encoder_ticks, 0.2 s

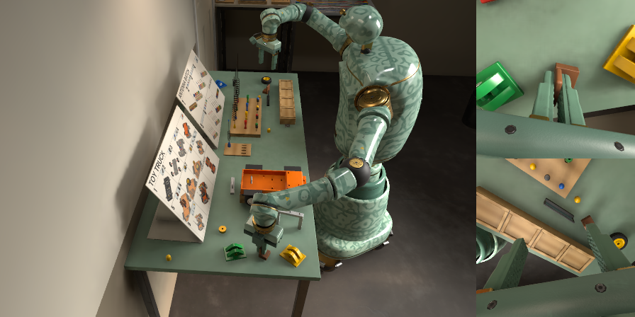R joints 123 50 -93 108 -116 121 -30, 484 -235 222, 1 -1 -100, 73 -68 1, 71. L joints 78 74 -69 55 118 -101 -104, 468 657 27, 0 0 -100, -91 42 0, 6. Torso joints 230. Base. Camera 486 1338 1017, 6 -75 -66, -100 -8 0
3450,2617,988,3276,732,3423,1711,71,2940,2884,1258,2670,3385,902,868,6,230,0,0,2048

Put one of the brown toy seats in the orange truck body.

3450,2618,988,3277,732,3422,1711,71,2985,2902,1271,2701,3404,823,943,0,230,0,0,2048
